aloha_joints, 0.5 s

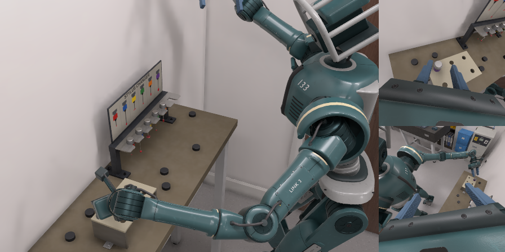R joints 110 32 -51 77 -42 99 -44, 377 -80 532, -21 77 -61, 89 41 21, 110. L joints 54 49 -27 61 -85 76 -56, 622 383 148, 50 -60 -62, -76 -65 1, 44. Torso joints 393. Base. Camera 285 1154 982, 12 -80 -59, -99 -15 1
[0.939, 0.860, -0.466, 1.063, -1.487, 1.321, -0.974, 0.40, 1.918, 0.565, -0.893, 1.340, -0.730, 1.719, -0.774, 1.00, 0.393, 0.000, 0.000, 0.000]

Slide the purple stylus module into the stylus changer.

[0.962, 0.854, -0.471, 1.012, -1.485, 1.344, -1.014, 0.40, 1.918, 0.565, -0.893, 1.340, -0.730, 1.720, -0.775, 1.00, 0.393, 0.000, 0.000, 0.000]
